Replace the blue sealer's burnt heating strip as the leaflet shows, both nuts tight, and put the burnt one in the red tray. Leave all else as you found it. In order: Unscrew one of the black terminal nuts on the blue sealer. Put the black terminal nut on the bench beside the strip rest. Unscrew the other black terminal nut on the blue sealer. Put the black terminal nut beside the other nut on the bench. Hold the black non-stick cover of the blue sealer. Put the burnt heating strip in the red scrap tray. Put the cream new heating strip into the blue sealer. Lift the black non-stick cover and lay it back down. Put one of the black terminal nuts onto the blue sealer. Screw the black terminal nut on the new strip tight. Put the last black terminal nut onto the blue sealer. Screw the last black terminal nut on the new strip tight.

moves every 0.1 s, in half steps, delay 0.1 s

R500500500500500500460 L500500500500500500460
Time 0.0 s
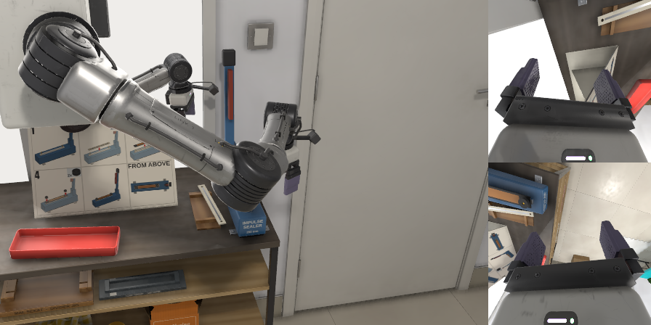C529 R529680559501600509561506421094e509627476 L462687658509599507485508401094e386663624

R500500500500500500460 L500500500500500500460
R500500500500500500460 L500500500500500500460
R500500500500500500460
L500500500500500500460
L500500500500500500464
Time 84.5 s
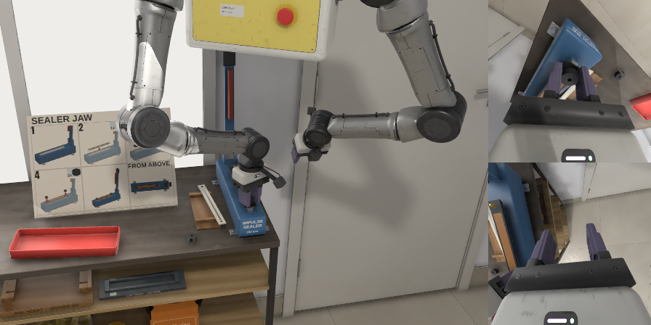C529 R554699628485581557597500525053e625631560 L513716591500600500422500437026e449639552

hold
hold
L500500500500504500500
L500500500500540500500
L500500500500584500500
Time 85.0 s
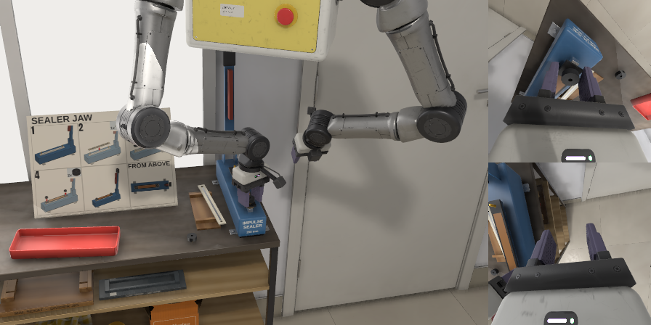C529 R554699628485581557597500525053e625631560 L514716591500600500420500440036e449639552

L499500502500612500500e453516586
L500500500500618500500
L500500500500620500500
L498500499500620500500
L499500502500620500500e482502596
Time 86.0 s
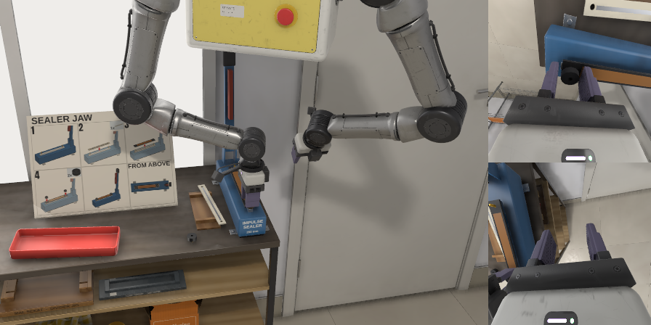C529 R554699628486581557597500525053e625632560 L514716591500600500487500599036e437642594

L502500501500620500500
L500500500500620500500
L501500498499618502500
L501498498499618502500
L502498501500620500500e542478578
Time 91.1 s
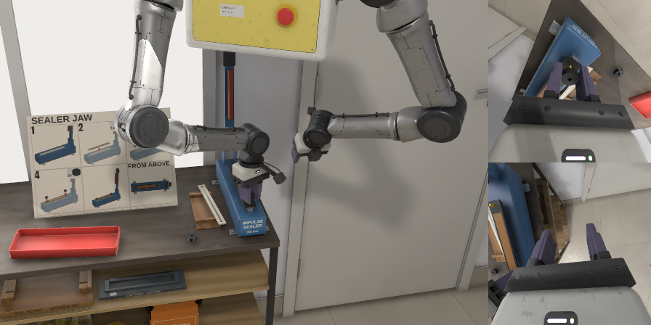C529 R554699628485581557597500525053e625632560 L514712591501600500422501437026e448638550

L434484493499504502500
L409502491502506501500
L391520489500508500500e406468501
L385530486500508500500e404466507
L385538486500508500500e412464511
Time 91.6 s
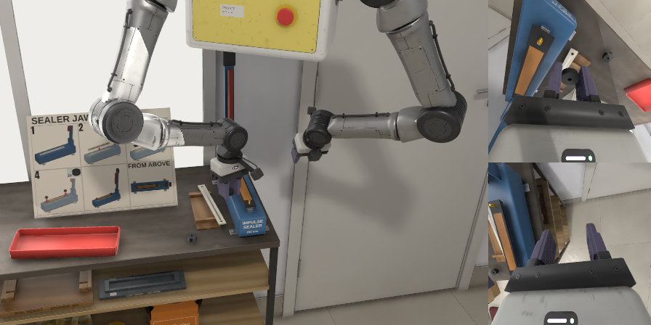C529 R554699628485581557597500525053e625632560 L496709589500600500419500441026e432633548

L388544486500506500500e422464511
L394554488500506500500e438470516
L402568490500506500500e456482519
L427576492500506500500e484498520
L453578495e506512521
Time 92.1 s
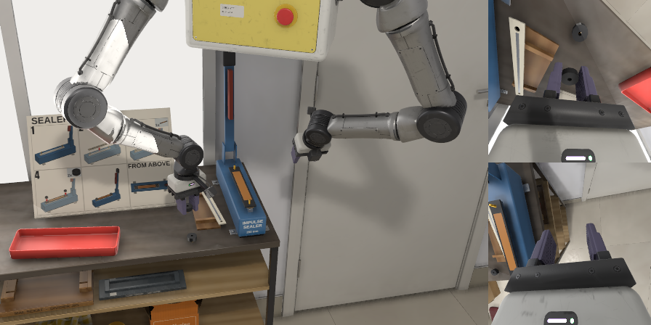C529 R554699628485581557597500525053e625632560 L468723585500600500416500446026e413625552

L478564498e519518518
L493546499e521518512
L498530499e516514508
L501520498
L500510500
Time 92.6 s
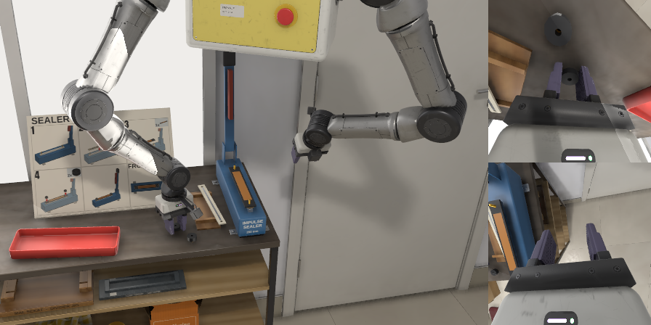C529 R554699628485581557597500525053e625632560 L461738584500600500415500447026e417629556

L500504500
hold
hold
L500500500
hold
hold
hold
L500500500500500500516
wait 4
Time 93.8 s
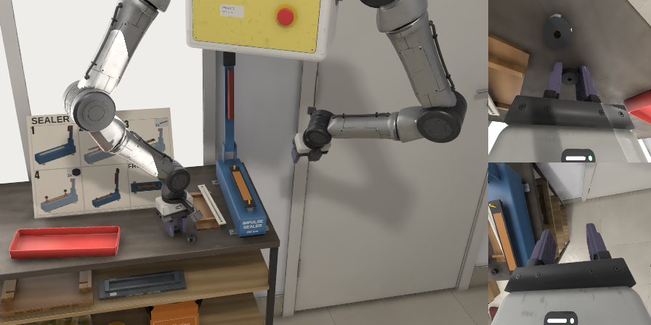C529 R554699628485581557597500525053e625632560 L461739585500600500415500447027e417629556

hold
L500494500
L500482500
L500464500500502500500
L501442498500506500500
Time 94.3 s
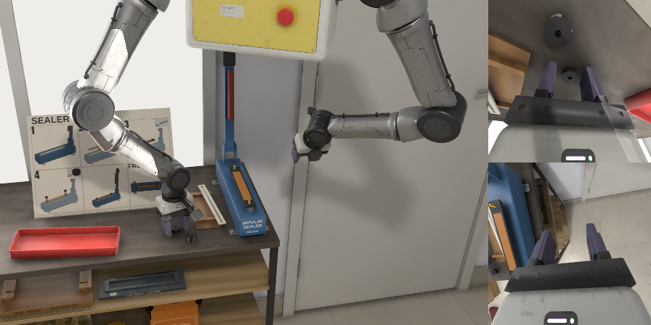C529 R554699628485581557597500525053e625632560 L461737584500600500415500447042e416629556

L505426497498518499500
L513418493494540498500
L522422489490562497500e448476548
L527442486487580497500e460490568
L528462484484590500500
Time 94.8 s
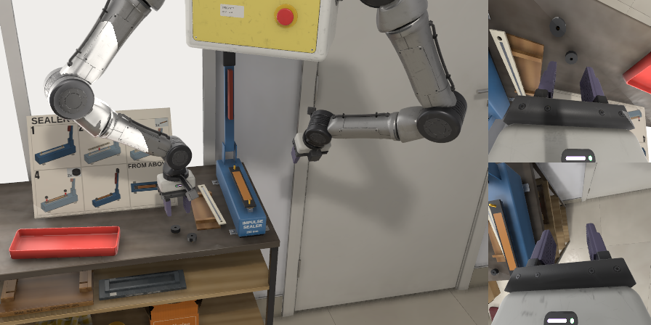C529 R554699628485581557597500525053e625631560 L464719583501600496404500471042e405622558

L529478483483596502500
L529486483482596503500
L527490483485596506500
R493500499 L527490486485596509500
R478502498 L527490486488596511500
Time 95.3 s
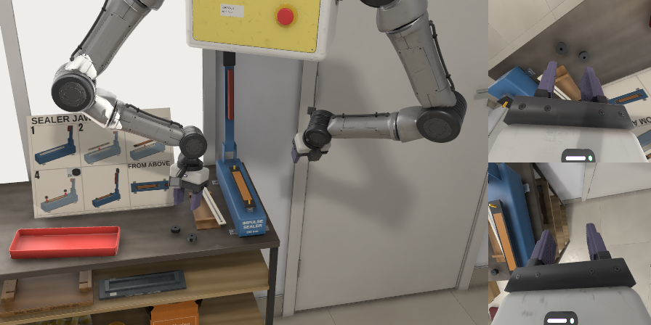C529 R554699628486581557597500525053e624631560 L471712579490598485415500552042e406626575

R454506499 L527488489490596512500
R426510499 L526488487493596515500
R399512498499502502500 L526488490495596516500e556532543
R383512498 L528490491497596516500e557530541
R378514499500502500500 L528490494502596517500e558526537
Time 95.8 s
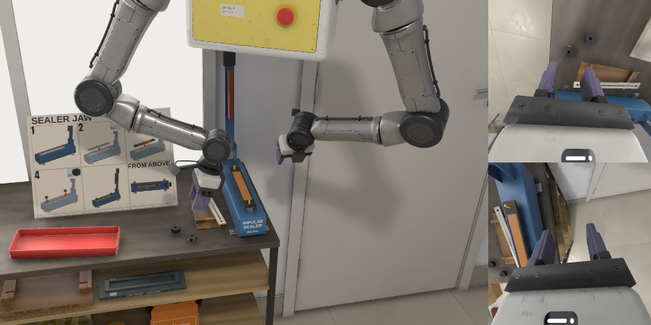C529 R540701628485581557597500524053e613637562 L478709575468595496485500599042e417634586

R378516499 L529488493505596517500
R384524496498502499500 L532488495506596515500
R403532499 L533488494509594515500
R430540500500502500500 L535488495511592512500
R466546498 L536490493511588509500
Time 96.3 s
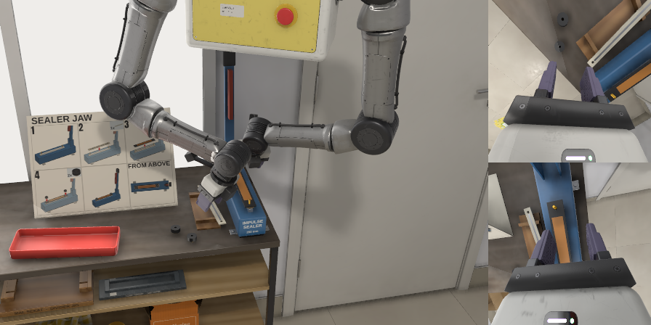C529 R510706627487582556597500523053e585644566 L486706574466589530566500575042e432640594

R490546497 L532490495511576506500e542508534
R501538498 L524492496507556503500
R501526498 L515496497506536502500
R500512500
hold
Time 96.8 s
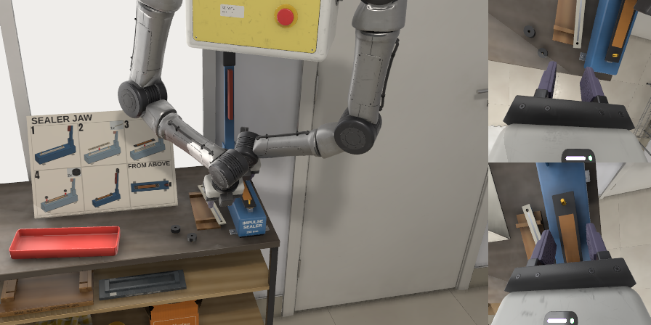C529 R505716627487581557597500522053e577645567 L493704573487584553597500524042e441642601

hold
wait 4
R500500500500500500472
hold
hold
hold
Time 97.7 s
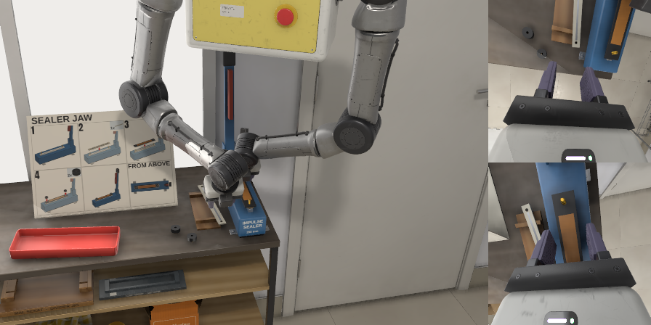C529 R505717627487581557597500522053e577645567 L493704573487584553597500523042e441642601

hold
hold
hold
hold
R498494499
R498482499
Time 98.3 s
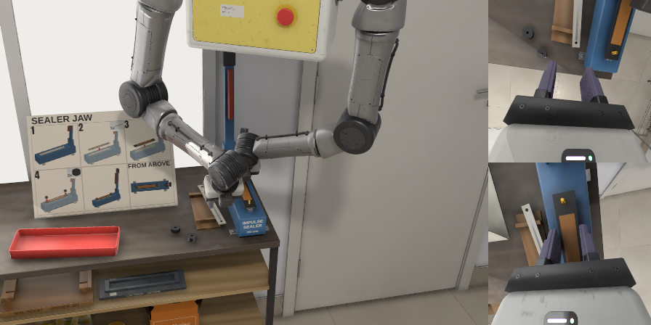C529 R505717627487581557597500522033e577645567 L493704573487584553597500523042e441642601

R498468499500498500500
R502454501
R516450503 L502500507
R546456504 L507500523
R577468506 L512500551
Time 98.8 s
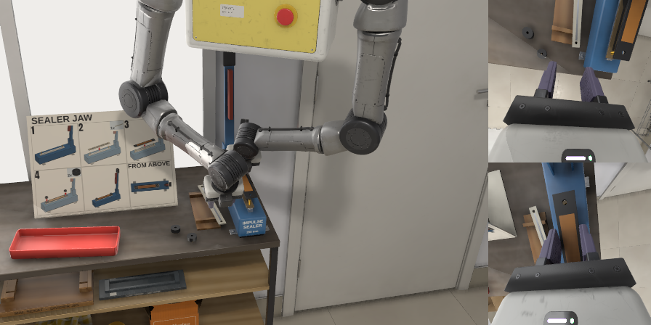C529 R506708627486581556597500523033e582645567 L493704573487584553597500523042e441642601

R603482509 L522500584
R618492510500502500500 L525500608
R623498510 L529502624e504476578
R617500508 L530502628
R609500509 L532502632
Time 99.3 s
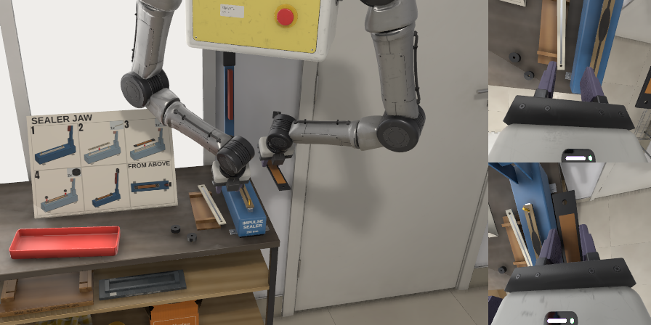C529 R532703629487582556597500522033e605640564 L498704595487584553597500523042e441638615

R593500506 L529508624
R569500504 L524520610
R542500503e526486490 L518532582
R517500501 L510542544
L503546515
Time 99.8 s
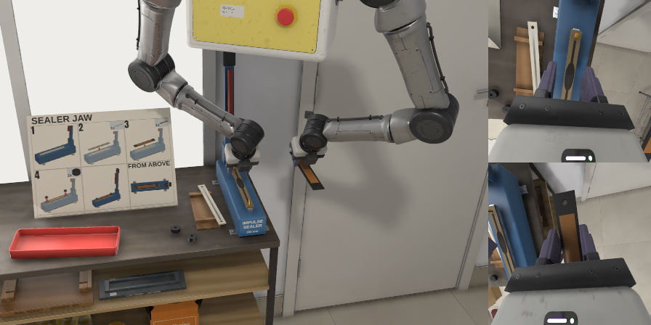C529 R553703631487581557597500523033e621633562 L505708625487584553597500523042e444632628

L500540500
L501528498
hold
hold
hold
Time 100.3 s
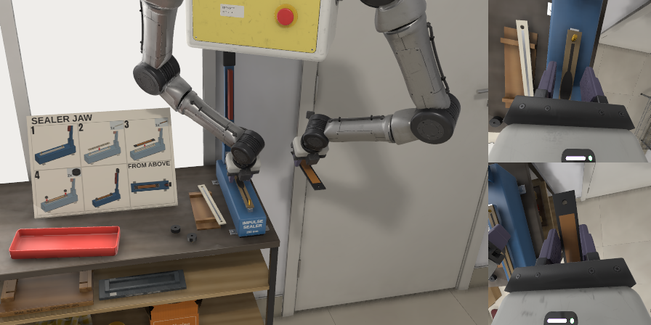C529 R554703630487581556597500523033e621633562 L505717627487584553597500523042e447634626

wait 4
L500500500500502500470
hold
L500500500500500500500
hold
R502500501
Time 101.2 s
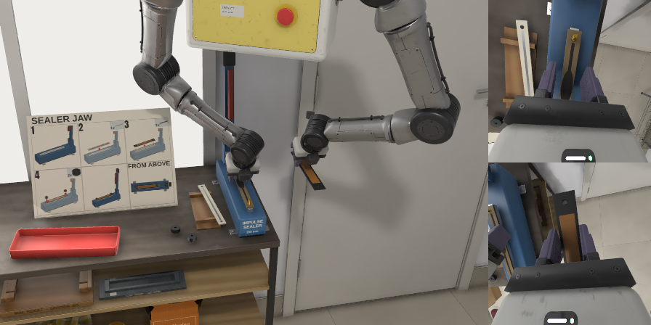C529 R553703630487581556597500523033e621633562 L505717627488584553598500522042e447634627

hold
hold
hold
L500494500
L500480500
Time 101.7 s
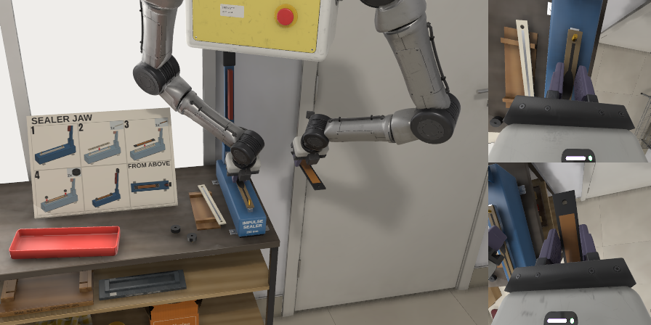C529 R554703630487581556597500523033e621633562 L505717627488584553597500522021e447634626

L499464502500498500500e491488518
L497450500
L484448495500494500500
L452458479500486500500
R498500499 L421472467500476500500
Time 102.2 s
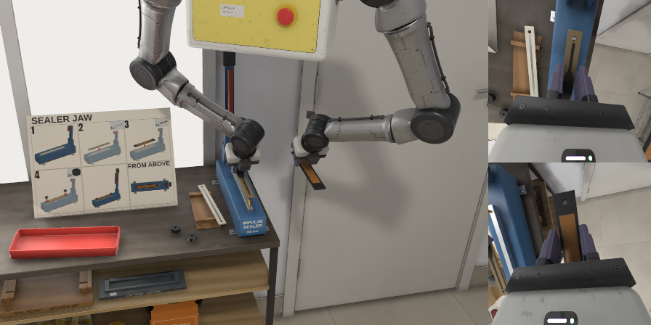C529 R554703630487581557597500523033e621633562 L504707626487584553597500524021e443631630

L399490457500470500500
L388502451500466500500
L385510448502464501500
L385512448502464501500
L387512449499464502500e431480465
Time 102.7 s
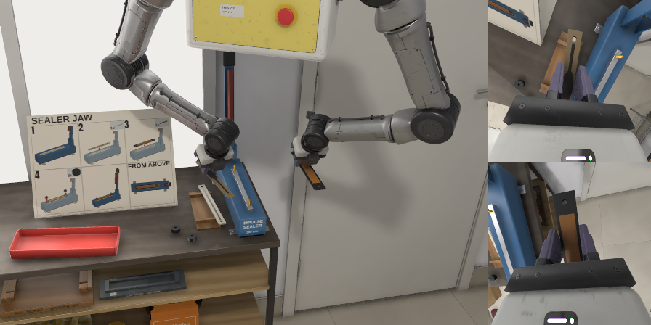C529 R554703630487582556597500523033e621633562 L479705615474584547587500549021e424629622

L385512448499464502500e433474469
L387512449500466500500
L385512448500466500500
L385512448500464500500
L387510449500464500500
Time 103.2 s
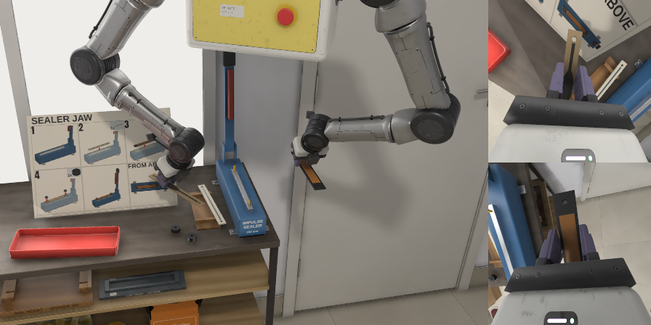C529 R554703630487582556597500523033e621633562 L450708601460584537568500574021e407622612

L388510448500466500500
L388512448499466502500
L386512446499464502500e460462480
L388512448500464500500e463462483
L388510448500464500500e464464481
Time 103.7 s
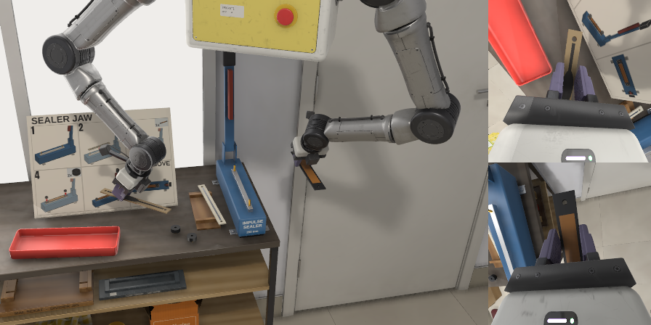C529 R554703630487582556597500523033e621633562 L420711588450584522541500591021e394613604

L388510448498466499500e467466481
L388510448498466499500e471468482
L391510447500466500500e475472483
L398510451500466500500
L413508458500472500500
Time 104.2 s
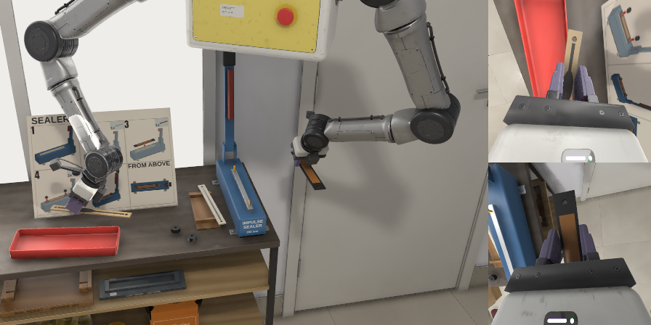C529 R554703630487581556597500523033e621633562 L391714574446584506510500599021e386604599

L434506470500480500500
L461504481500488500500
L484502492
L496500499500498500500
hold
